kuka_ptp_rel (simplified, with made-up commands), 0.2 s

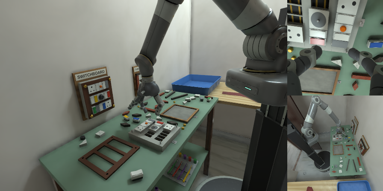R joints -13 42 -33 115 22 38 -18, 515 -145 938, -4 -8 -100, 84 -54 1, 52, tips 0 -38 176, 30 125 157, 0 37 178, -30 124 158. Torso joints 870. Base. Camera 532 602 1291, 2 -94 -33, -100 0 -8

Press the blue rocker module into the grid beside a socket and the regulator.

PTP_REL {A1 0.74, A2 5.08, A3 -1.58, A4 -8.90, A5 -4.34, A6 4.40, A7 0.39}
GRIP(51.8)
